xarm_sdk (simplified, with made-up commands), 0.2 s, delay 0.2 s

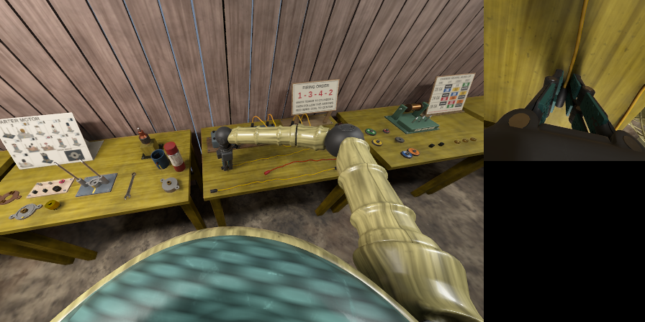R 685 184 811, 0 0 -100, -91 -42 0, 16. Base. Camera 126 12 1549, 63 10 -77, 16 -99 0
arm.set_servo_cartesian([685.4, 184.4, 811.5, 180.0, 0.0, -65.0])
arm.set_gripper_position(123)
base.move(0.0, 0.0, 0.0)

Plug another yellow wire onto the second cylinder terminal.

arm.set_servo_cartesian([686.1, 184.4, 822.0, 181.1, -1.6, -63.8])
arm.set_gripper_position(2)
